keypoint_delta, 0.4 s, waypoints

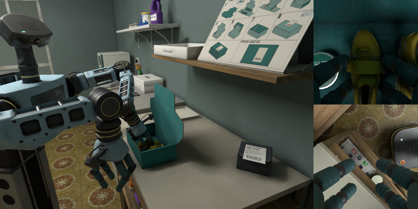R -126 362 435, 0 100 0, -95 0 30, 25, tips 19 -21 131, 19 21 131, -19 21 131, -19 -21 131. L -63 490 851, 39 91 16, 37 0 -93, 39, tips 18 28 130, 19 -28 131, -19 -22 131, -19 22 131. Base. Camera 1403, -1 33 95, 100 4 0

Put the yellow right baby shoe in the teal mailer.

R500500500504500498496500501t500500500i500500500m500501500r500500500 L500502500495500512506500485t500496500i500508498m500508498r500491497 B500500500
